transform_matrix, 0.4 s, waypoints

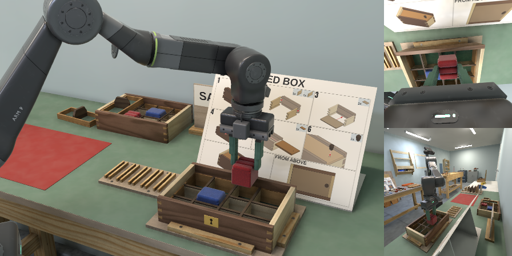R 696 -49 973, 0 0 -100, 70 -71 0, 46. Base. Camera 284 -919 1504, 28 86 -42, 95 -32 -2
matrix: 0.712 0.702 0.001 0.696 0.702 -0.712 0.000 -0.049 0.001 0.001 -1.000 0.973; gripper: 0.046
base: 0.000 0.000 0.000

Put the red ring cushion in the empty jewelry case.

matrix: 0.712 0.702 0.001 0.696 0.702 -0.712 0.000 -0.047 0.000 0.001 -1.000 0.960; gripper: 0.036
